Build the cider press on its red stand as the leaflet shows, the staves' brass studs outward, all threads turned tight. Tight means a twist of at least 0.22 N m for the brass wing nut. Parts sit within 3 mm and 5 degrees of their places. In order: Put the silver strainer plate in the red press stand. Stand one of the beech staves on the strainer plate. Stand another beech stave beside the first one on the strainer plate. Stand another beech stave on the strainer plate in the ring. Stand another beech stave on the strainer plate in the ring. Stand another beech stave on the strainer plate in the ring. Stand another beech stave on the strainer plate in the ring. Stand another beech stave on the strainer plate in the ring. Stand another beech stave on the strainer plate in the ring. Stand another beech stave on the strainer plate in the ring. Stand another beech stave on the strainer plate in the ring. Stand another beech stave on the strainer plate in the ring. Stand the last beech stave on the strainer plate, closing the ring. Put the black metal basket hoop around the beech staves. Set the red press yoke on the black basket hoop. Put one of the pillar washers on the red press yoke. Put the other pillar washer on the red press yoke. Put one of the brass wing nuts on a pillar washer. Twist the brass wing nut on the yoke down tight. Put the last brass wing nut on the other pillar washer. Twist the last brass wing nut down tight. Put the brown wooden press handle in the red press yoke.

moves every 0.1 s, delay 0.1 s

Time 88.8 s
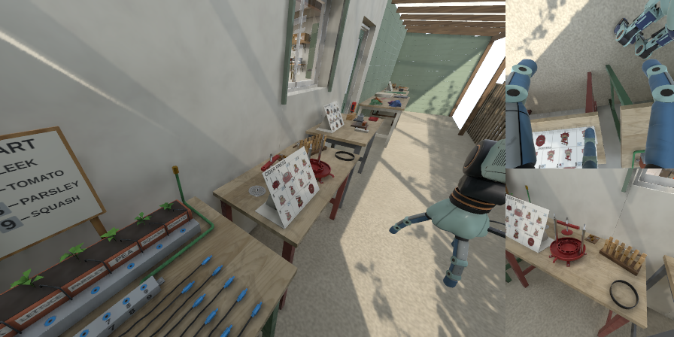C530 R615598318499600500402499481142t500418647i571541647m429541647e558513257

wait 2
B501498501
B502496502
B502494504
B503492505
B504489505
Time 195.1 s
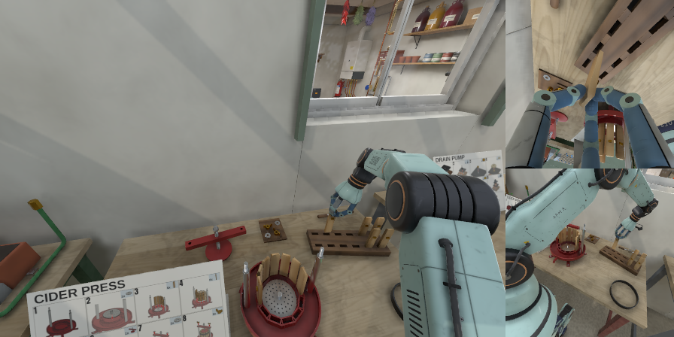C530 R583623378470595502521509403005t500486647i506506644m494507644e570539297

R481477474515456497500
R480478472515454497500
R479479472515454496500
R478479471515454496500i492485491m506486493
R478479470515453496500
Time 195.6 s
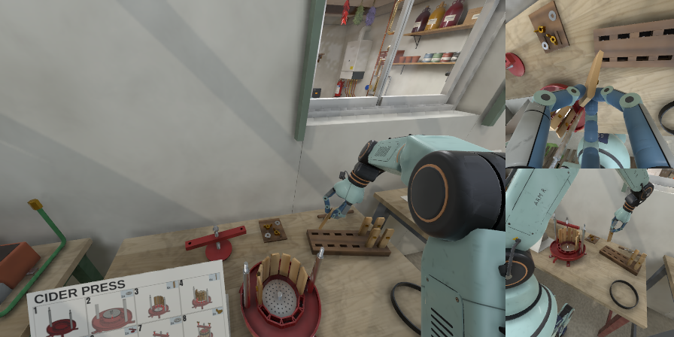C530 R572611363472596506585528456005t500486647i506506644m494506644e561523279

R478479470514454495500
R477479469514454495500t500518490i493485492m505486494
R477481469514454495500
R477482469514453494500
R476484469514453493500
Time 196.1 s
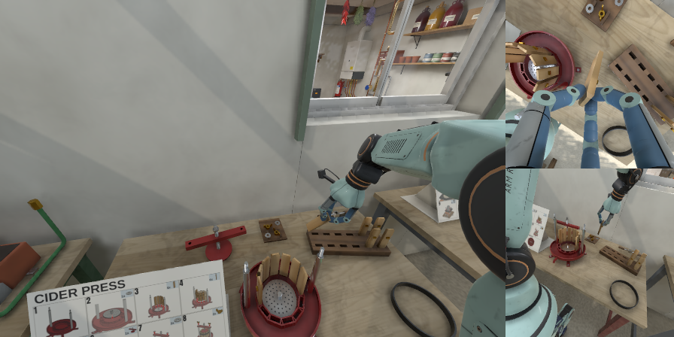C530 R559600347474596510588519544005t500485647i506506644m494506644e553514258

R476487469513454493500t500519490i494485493m503486495
R475491468513454493500
R476494469513454493500
R476497470513453492500
R476501471512454492500
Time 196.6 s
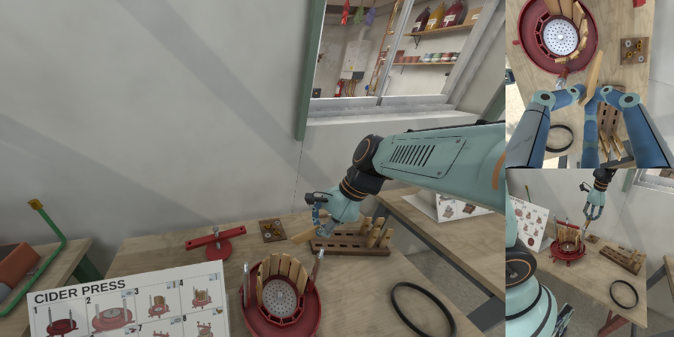C530 R546595330477596515524491597005t500485647i506505645m493506644e549510237

R476505472512454491500
R476508474512454491500
R476511476512454491500
R476513478512454490500t500518491i486490489m513491490
R476515481512454490500
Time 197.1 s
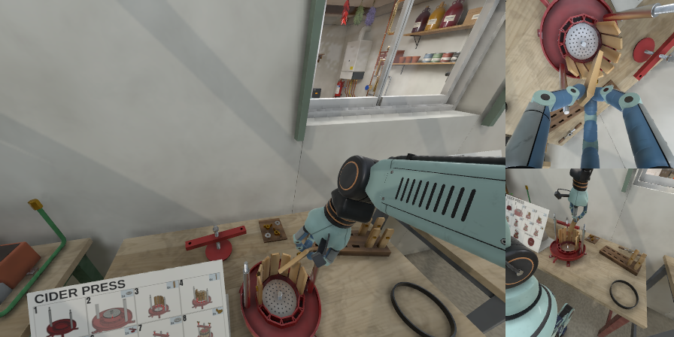C530 R533599316479596519440472575005t500485647i506505645m493506644e553510222

R475517483512454490500
R475519485511455489500
R475520487511455488500
R475521489511455488500
R475521490511455489500
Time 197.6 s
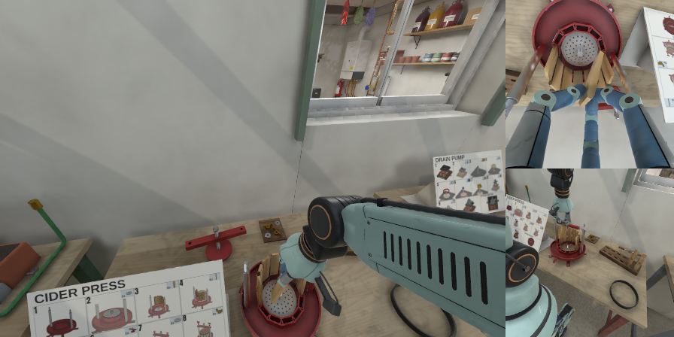C530 R520609308482596523402483496005t500486647i506506644m494507644e561510222

R477519492509460490500
R481518494508466491500
R486514497506475493500
R490510498504483495500
R495505498502491498500
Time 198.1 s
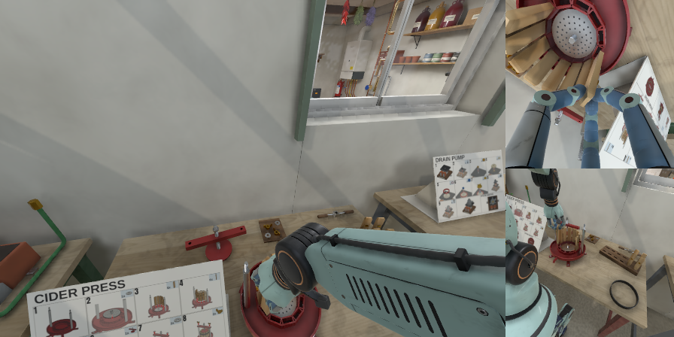C530 R510619304483595526422503437005t500486647i506506644m494507644e561510230

hold
R500500500i487488489
hold
R500500501500501500500
R501501501500502499500
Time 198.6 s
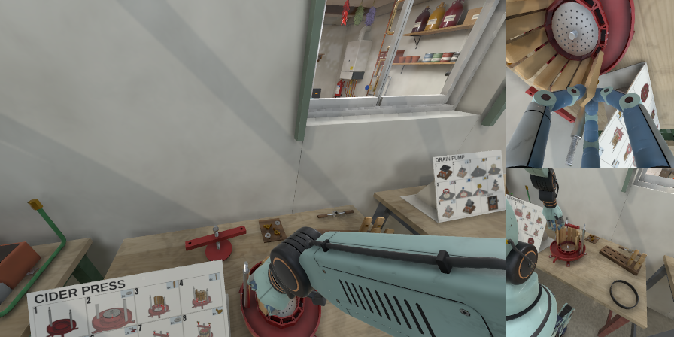C530 R509620304483595526426505433005t500486647i506506644m494507644e561510230

R501503502500503499500
R501505503501503499500
R500506502500502499500
R500506500
R500505499
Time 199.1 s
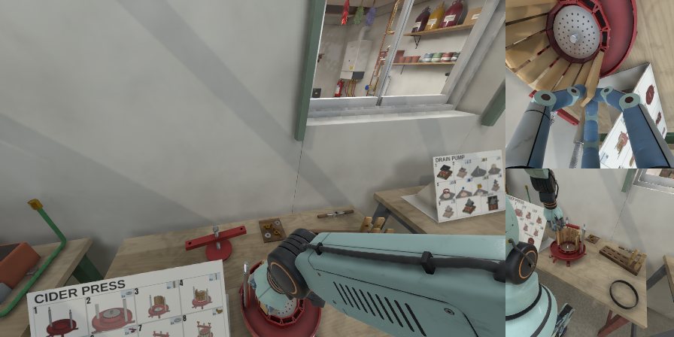C530 R510622305486595527423506436005t500486647i506506644m494507644e560510233

R501505499
R501506500
R500506500
R499506500i488487490
R500506500
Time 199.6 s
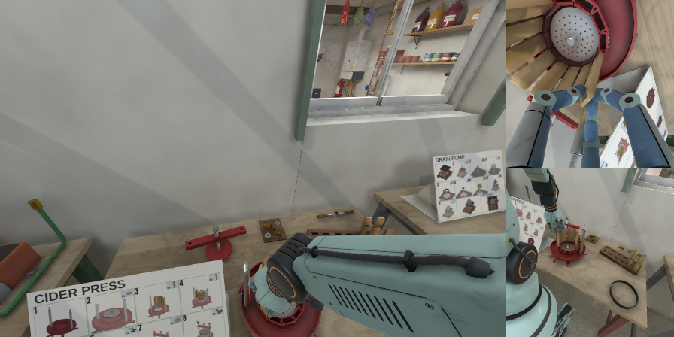C530 R510625305486595527423506436005t500486647i506506644m494507644e558510235

R500505500
R500505500
R500506500
R501506500
R501505500
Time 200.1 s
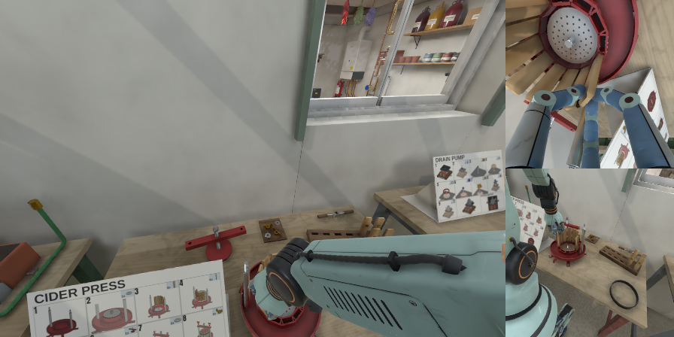C530 R510628305486595527423506436005t500486647i506506644m494507644e557510237

R501503500
hold
R500500500
Ri487489490
hold
hold
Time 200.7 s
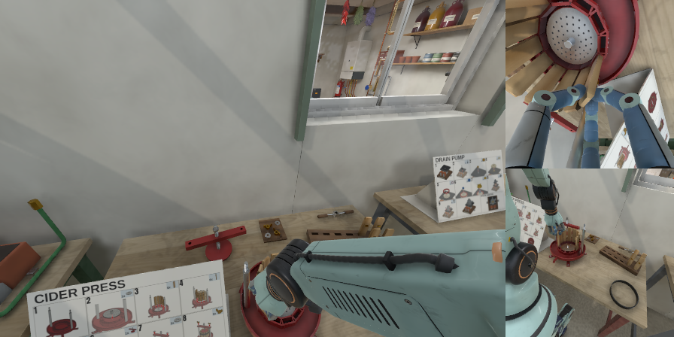C530 R510629305486595527423506436005t500486647i506506644m494507644e557510237

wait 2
Rt500509496i493494495m506495496
Rt500499500i499500500m501500500
Rt500498500i502501500m498501500
Rt500496500i504502500m497502500
Rt500492499i509504500m492504500
Ri510504501m490503502
Rt500496500i509503502m491502503
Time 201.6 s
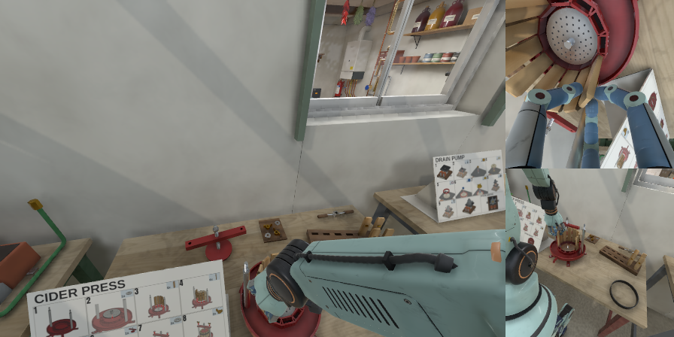C530 R510629305486595527423506436022t500477646i514510645m487510644e557510237

Rm494501502
R500496500t500501500i503500501
R500488500
R503483499499504501500t500499500i502501500m498501500
R509484499498511503500t500499500i502501500
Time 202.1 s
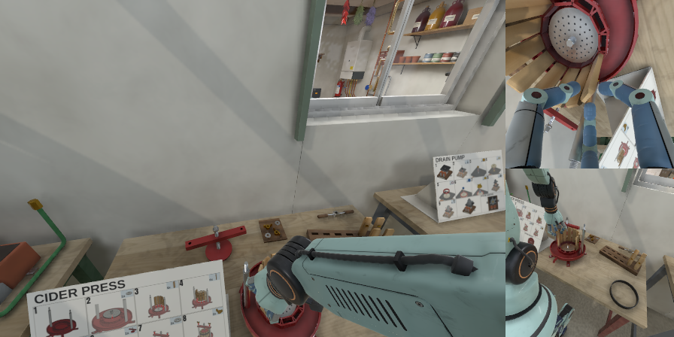C530 R511624305486595526422506438029t500477647i519511646m481511646e559510234

R519485499496521505500
R529483498494531507500
R536482498492539509500
R540482499491545510500
R543483501491549510500
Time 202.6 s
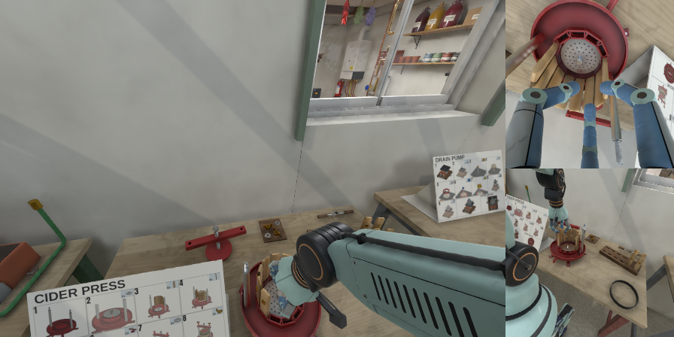C530 R526615304487596524401488494032t500476647i521512647m480512646e560511219

R544485503491550509500
R545487505491550509500
R545490508492550509500
R545494512492550508500
R545499516492550507500
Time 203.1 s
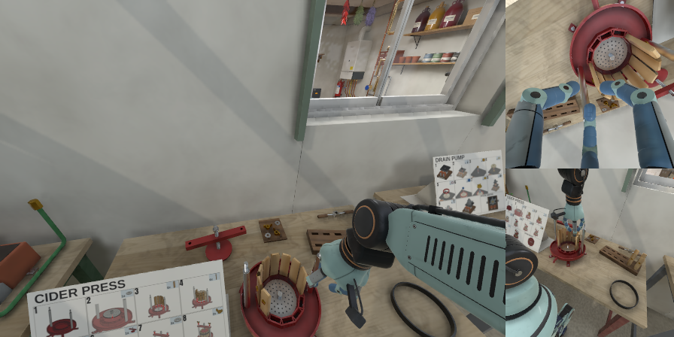C530 R549609307489597519440478577032t500476647i521512647m480512646e547511217

R545502522492550507500
R544505527493550506500
R543508531493551506500
R541509535494550506500
R539507537494549505500
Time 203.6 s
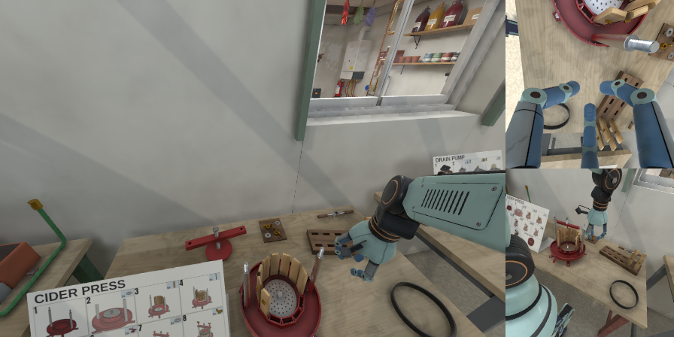C530 R572611322492599514530489595032t500476647i521512647m480512646e548510241

R537506539494550504500
R535505540495551504500
R534503541495552504500
R532503540495551503500
R531504540496551503500
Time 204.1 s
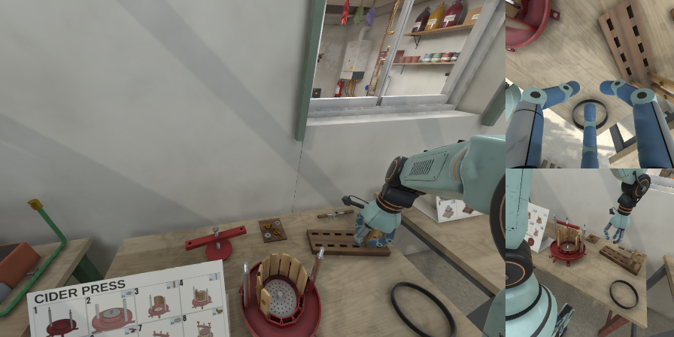C530 R591613343494599508595503532032t500476647i521512647m480512646e559517266

R530505539497550502500
R530507538496551502500
R530511538496551501500
R530514537497551501500
R530516535498550500500
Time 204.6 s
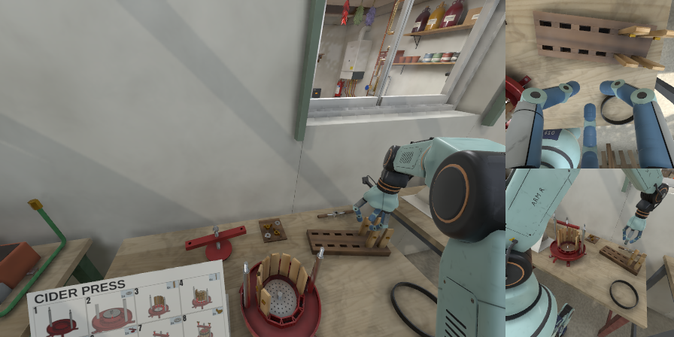C530 R607617363497600504581505441032t500476647i521512647m480512646e571530287

R530519535498551500500
R528521533498548500500
R526522529498544499500
R521520523499536498500
R514515516500524499500
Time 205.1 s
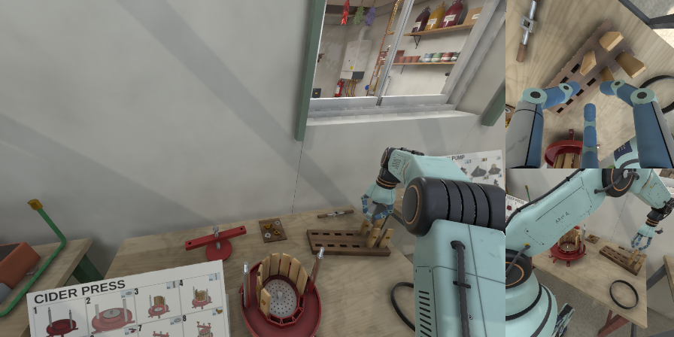C530 R622628378499600500510500401032t500476647i521512647m480512646e582551303

R508509509500514499500
R503504503500506499500
R500501501
hold
hold
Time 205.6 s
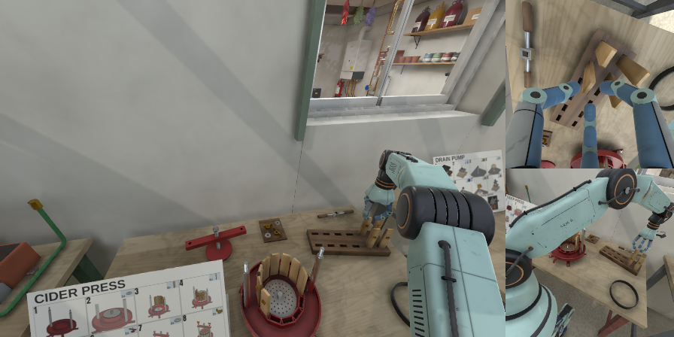C530 R624630381500600500497500400032t500476647i521512647m480512646e584555305

R500507500
R500513499
R500516499
R500514499t500505500i496498500m504498500
R500509500501500500500
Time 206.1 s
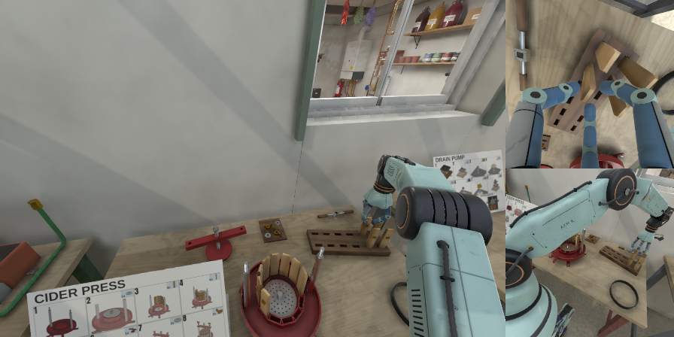C530 R624636381500600500497500400030t500477647i520512647m480512646e584556306

Rt500505500i496497500m504497500
Rt500505500i496497500m504497500
Rt500505500i496497500m504497500
Rt500505500i496498500m504498500
Rt500501500i495498500m504498500
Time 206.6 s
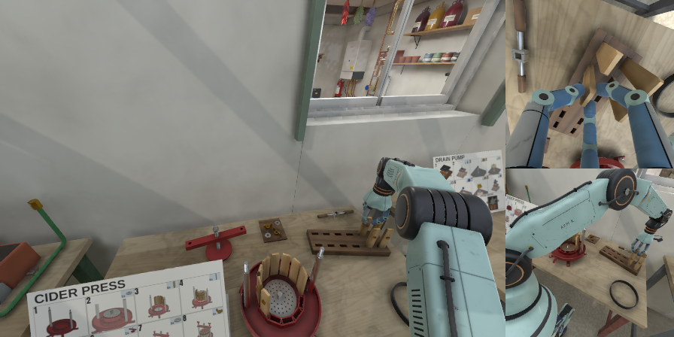C530 R624637381500600500497500400016t500485647i514508647m486508647e584556306

Rt500504498i496498498m504497498
Rt500510495i490493493m511493493
Rt500516492i484489489m516489489
R500498500t500517491i486489490m515489490
R500491500i488490492
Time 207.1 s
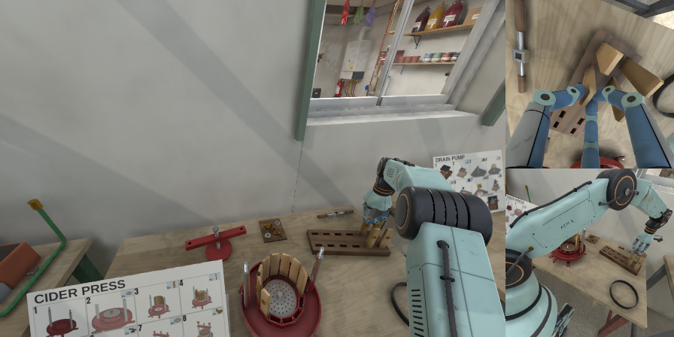C530 R624637381500600500497500400005t500486646i506507643m494507643e584556306

R500484499t500517491i489490492
R498480498500497500500
R496479496499493500500
R491480491499483500500t500516491i488490491m512490491
R485480485500471500500
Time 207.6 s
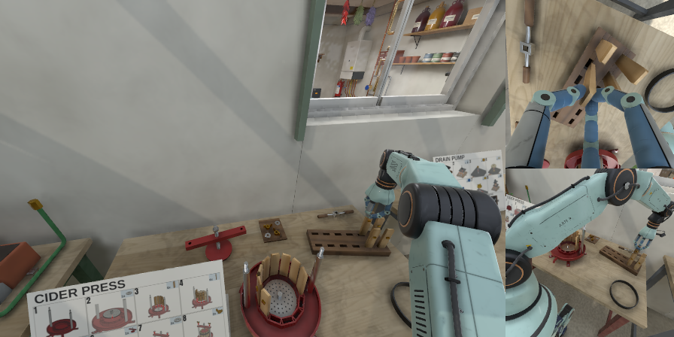C530 R622627379500600500510500401005t500486646i506507643m494507643e582550303

R479480479500461500500
R475479474499454500500
R474480472499451500500
R474483472500450500500
R474486471499450499500
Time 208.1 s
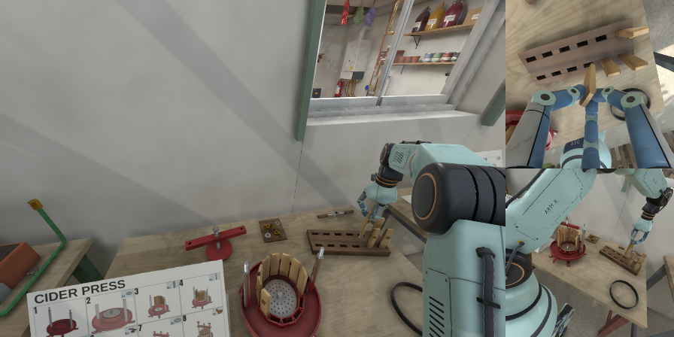C530 R609616365500600501581501442005t500486646i506507643m494507643e571532289

R474488470499450499500
R473491469499449500500
R473494468499449500500
R473496468499450499500
R473498467499450499500
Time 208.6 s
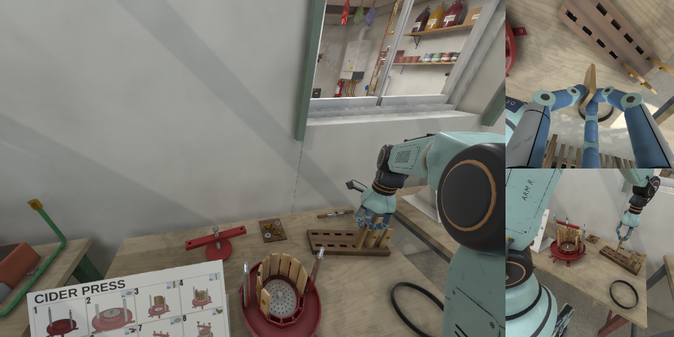C530 R595612348501600502595499531005t500486646i506507643m494507643e561520273

R472499466499449499500
R472498465499449499500
R472497466499450499500
R470497465499449499500
R470495466499450499500
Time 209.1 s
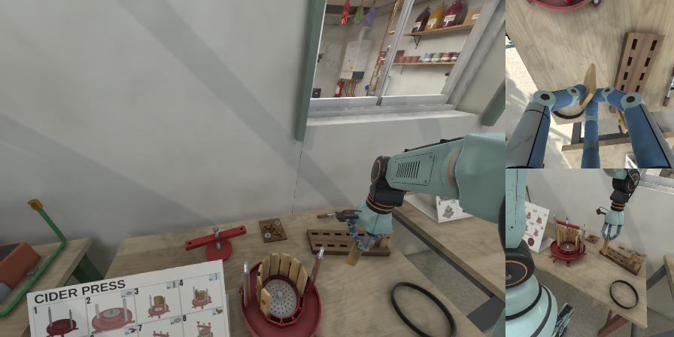C530 R579611330501600503530497595005t500486646i506507643m494507643e552512254

R469494467498450499500
R469493469498450499500
R467493470499449499500
R467493472499450499500
R466495474499450498500
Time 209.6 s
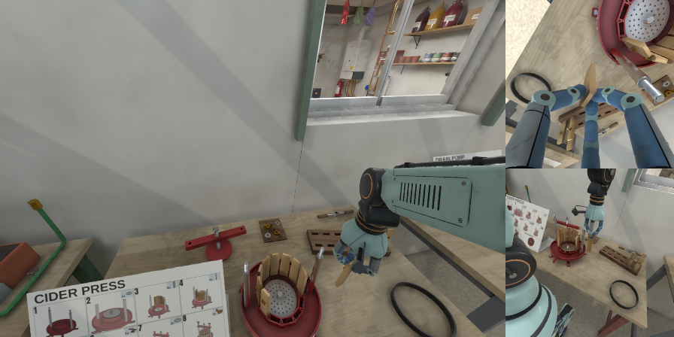C530 R562608313502600503440498580005t500486646i506507643m494507643e548510233

R466498478499450498500
R466500481499450499500
R465503485499450499500
R464506488499450499500
R464509490499450498500
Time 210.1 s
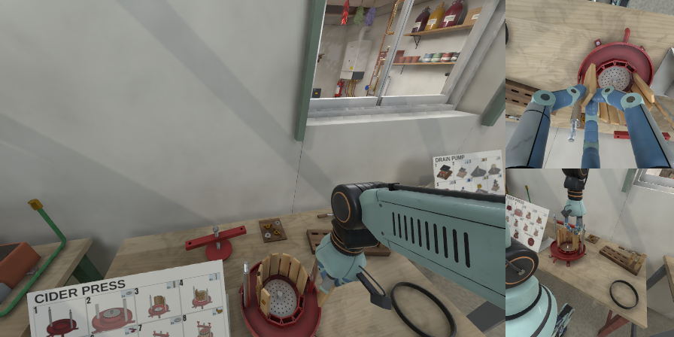C530 R543609303502600504400502499005t500486646i506507643m494507643e554510223

R463511492499449498500
R463513494499449499500
R464515496499452499500
R467515497500455499500
R471514498500460499500
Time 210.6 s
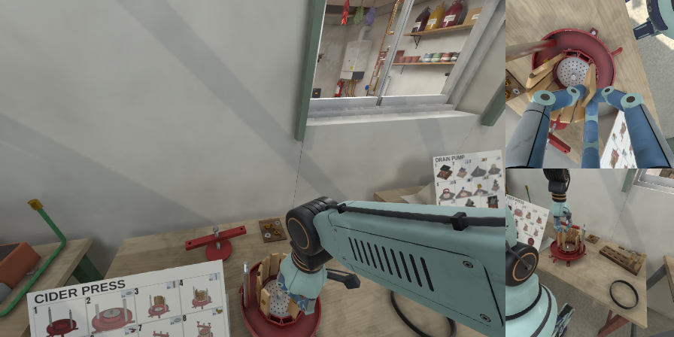C530 R525616300502600505440505420005t500486646i506507643m494507643e559510231

R479511499500471499500
R485509500500481500500
R493505500500491500500
hold
R500500500500500501500
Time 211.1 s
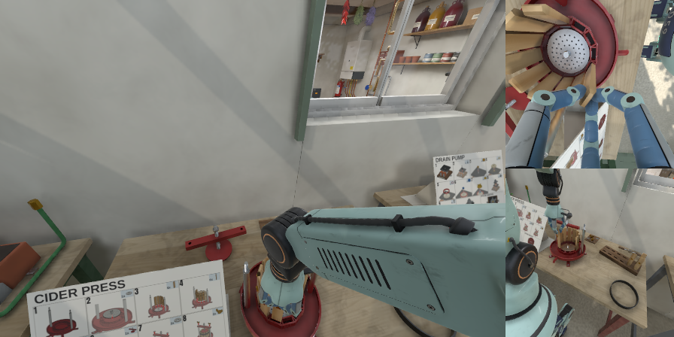C530 R518620299502600505468505405005t500486646i506507643m494507643e557510236

hold
hold
hold
R499502501499500499500
R498503502
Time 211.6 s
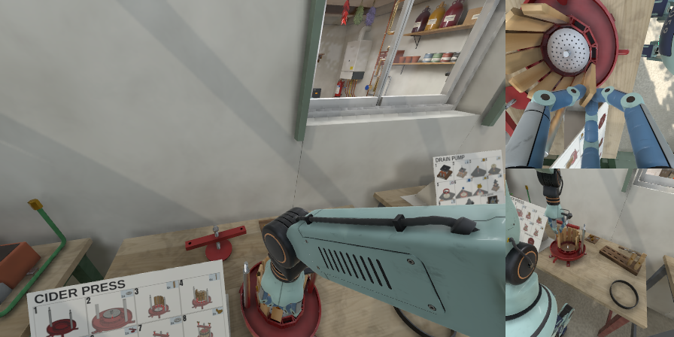C530 R518620300502600505468505405005t500486646i506507643m494507643e557510237

R497505502499500499500
R498505501
R500505500
R500505500
R500506500
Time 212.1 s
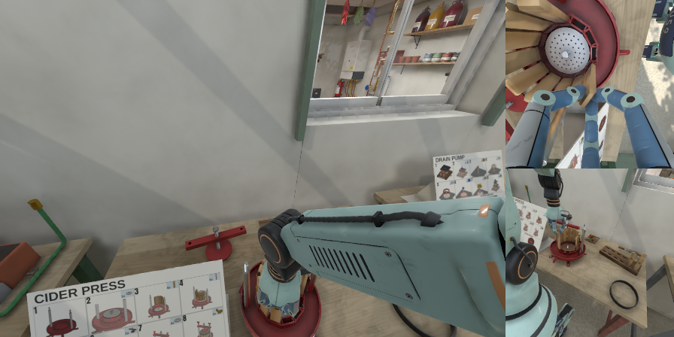C530 R517623300503600504468504405005t500486646i506507643m494507643e555510239

R500506500
R500506500
R500506500
R500505500
R500505500
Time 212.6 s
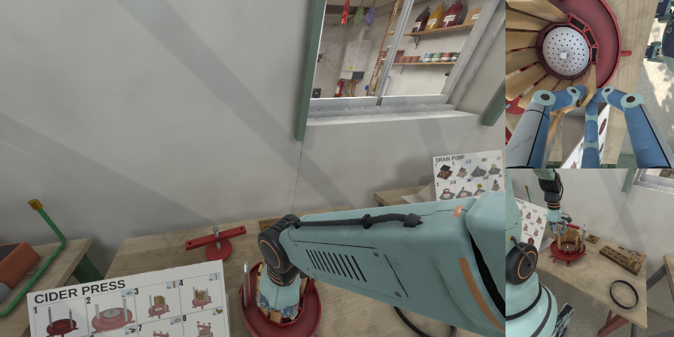C530 R517626300503600504468504405005t500486646i506507643m494507643e554510241

R500506500
R500506500
R500506500
R500505500
R500500500
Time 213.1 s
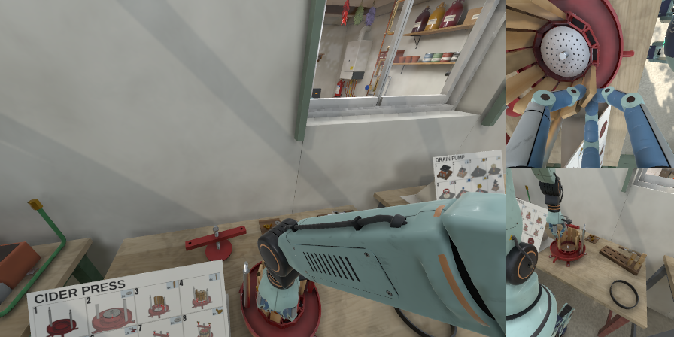C530 R517629300502600504468505405005t500486646i506507643m494507643e553510243

hold
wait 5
Rt500512494i492492494m508492494
Rt500502497i502497499m498497499
Rt500493500i512503503m488503503
Rt500491501i514505504m486505504
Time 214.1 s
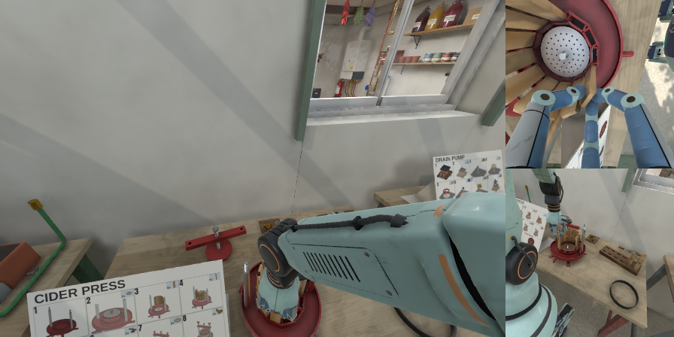C530 R517628300503600504468504405007t500484646i507507643m493507643e553510243

Rt500492501i514505503m486505503
Rt500496500i506503501m494503501
Rt500499500
Rt500501500
R500494500i499500500m501500500
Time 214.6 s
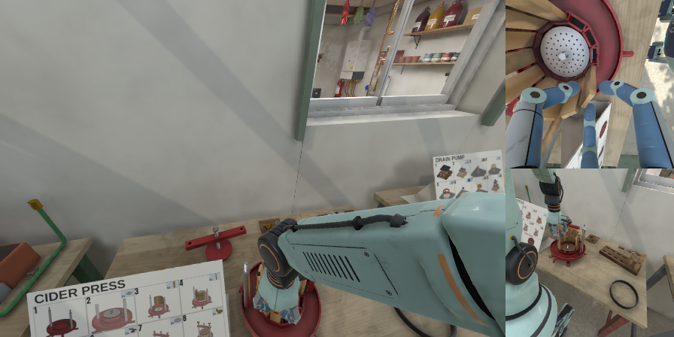C530 R517628300503600504468504405031t500476646i521512646m479512646e553510243

R501486500t500499500i501500500m500501500
R504482499500504500500t500499500i501500500m499500500
R509481499500511500500m499500500
R518481499500523501500
R528483498500534502500
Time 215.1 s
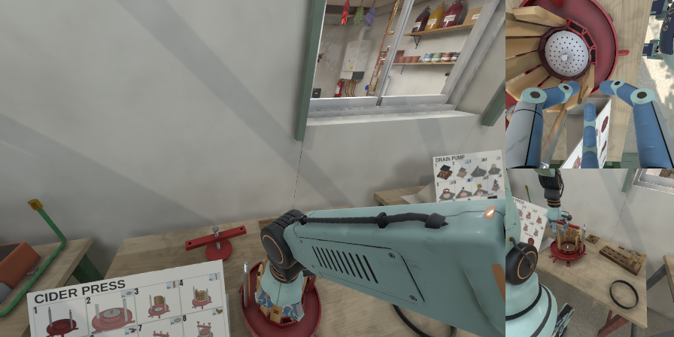C530 R520620300503600504457504410032t500476646i521512646m479512647e557510235

R534485498501543502500
R536487500501546501500
R538488502500549501500
R538491504500549501500
R538493506500549501500
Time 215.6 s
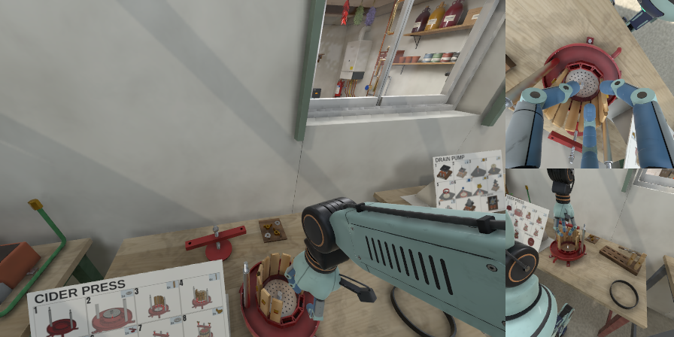C530 R538613300501600503405502470032t500476646i521512646m479512647e555510223

R538496508501549501500
R538498511501549501500
R538500514500549501500i499500500
R537503518500549501500
R536505520500550500500
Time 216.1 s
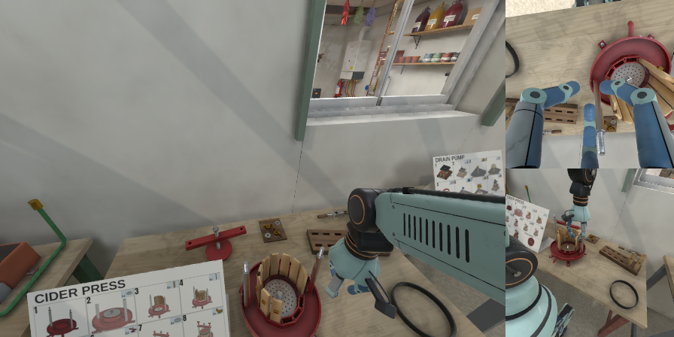C530 R558611305500600502419499558032t500476646i521512646m479512647e547510229

R535506522501549500500
R535506524501549501500
R535506525501549501500
R533506525501548500500
R532506525501548500500
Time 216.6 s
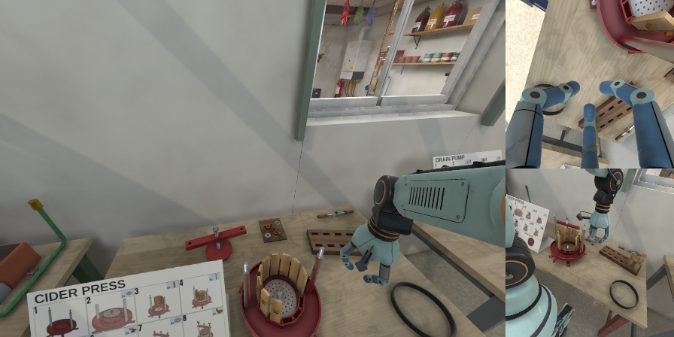C530 R577614318500600502498498600032t500476646i520512646m479512647e550511247

R531505526501549501500
R532504526501550501500
R531502525501548500500
R529502524501548500500
R529502524501549501500
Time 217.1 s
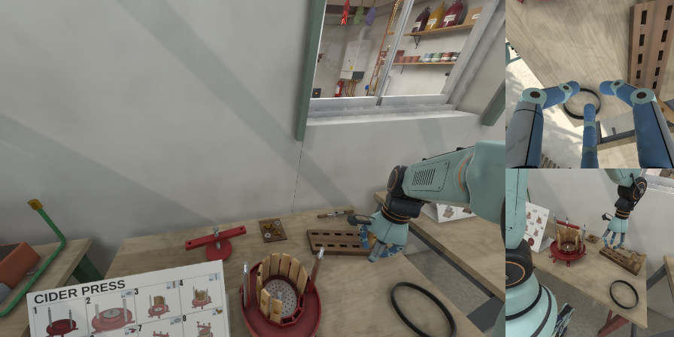C530 R594616332501600501578499562032t500476646i520512646m479512647e558516264

R530503525501549501500
R531504525501549500500
R531505525501549500500
R530506524501549500500
R531509525501549500500
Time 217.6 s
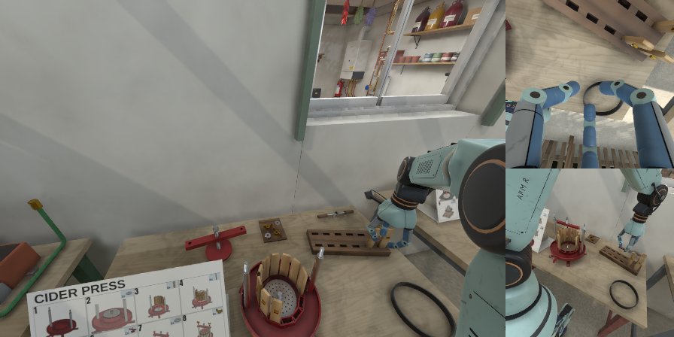C530 R611618345500600501597500475032t500476646i520512646m479512647e569524278

R531511525500548500500
R532513526500548500500
R533515526501549500500
R531516524501546500500
R527515521501540500500
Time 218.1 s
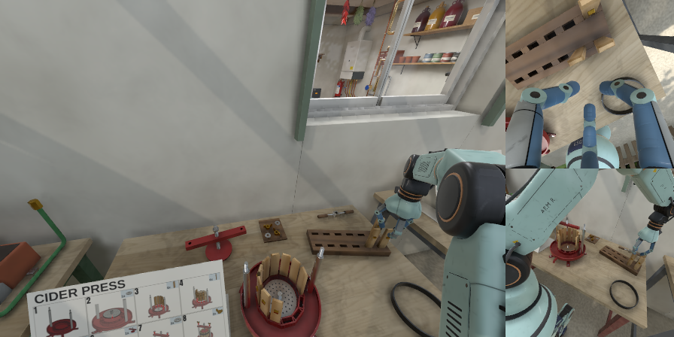C530 R628625359500600500540500408032t500476646i520512646m479512647e582538292

R521513517501531499500
R514510512501522499500
R508506506501512499500
hold
hold
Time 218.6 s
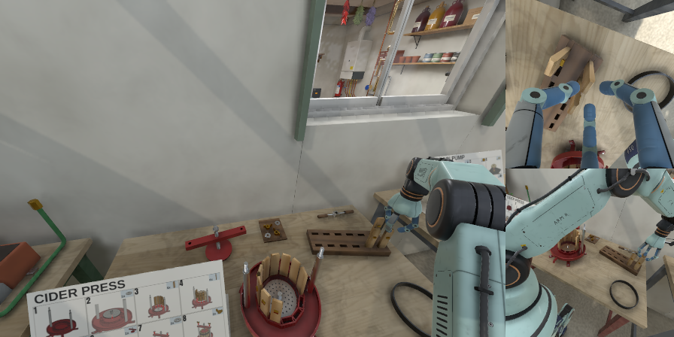C530 R637630365500600500498500400032t500476646i520512646m479512647e587546297

R500506500500500500500
R500513500
R500517501500501501500
R499515500t500505500i496498500m504498500
R499509500
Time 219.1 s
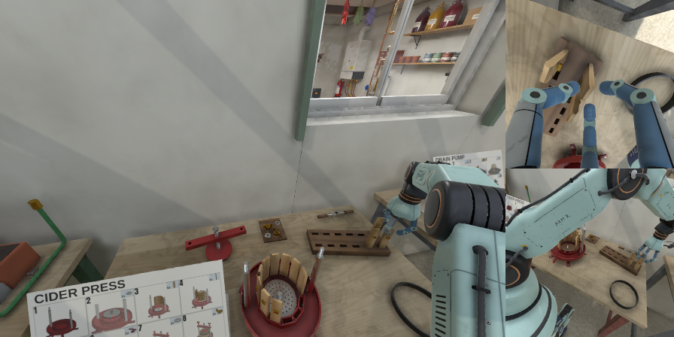C530 R637635365500600500497500400032t500476646i520512646m479512647e588548298

Rt500505500i496498500m504498500
Rt500505500i496497500m504498500
Rt500505500i496497500m504498500
Rt500505500i496497500m504497500
Rt500503500i496498500m504497500
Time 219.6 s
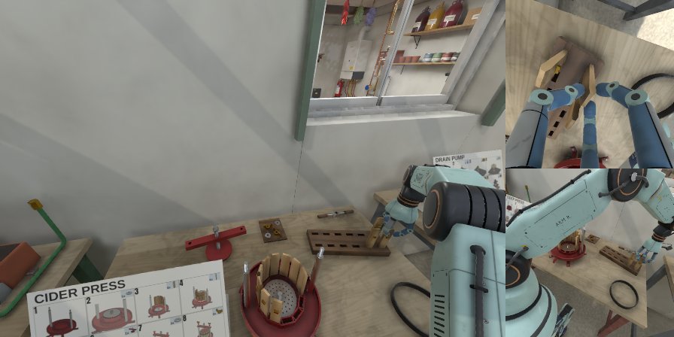C530 R636637365500600500497500400017t500484647i514508647m485509647e588548298

Rt500503498i496498498m504498498
Rt500509495i490494493m511493493
Rt500515492i484489489m517489489
R500499500t500516491i485488489m515489489
R500492500t500514493i493491495m506491495
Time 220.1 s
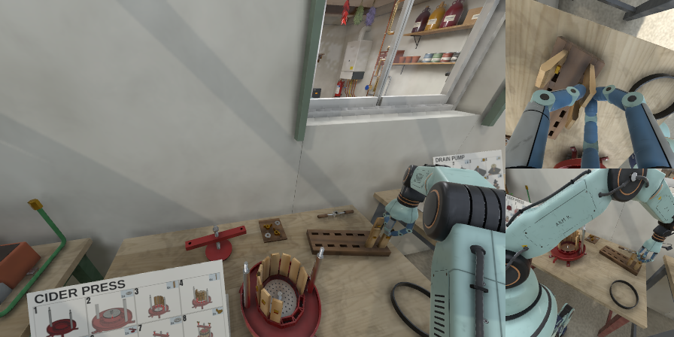C530 R636637365500600500497500400006t500486646i506507643m493507643e588548298

R500484499t500512494i497492498m502493498
R499481498500497500500i498492497
R497481497500493500500i498491497
R493485491499484500500m502492497
R488487486499474500500
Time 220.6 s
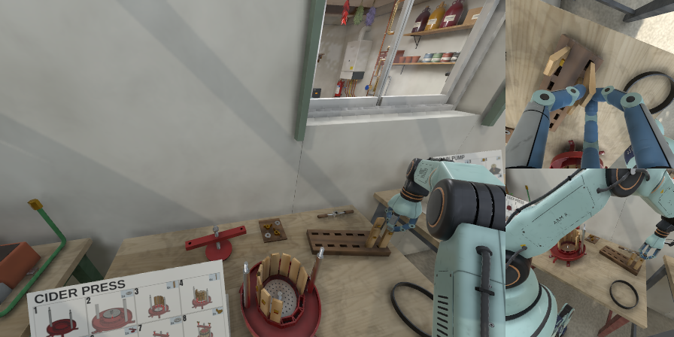C530 R635629364500600500505500400006t500486646i507506644m493507644e586544295

R482487481500464500500t500514492i497490496m502491496
R478487477500456500500t500516491i496488495m504490495
R476487475500453500500t500518490i494487494m505489495
R475488475500451500500i494486493m506488494
R475490476499451500500t500517490m505488494
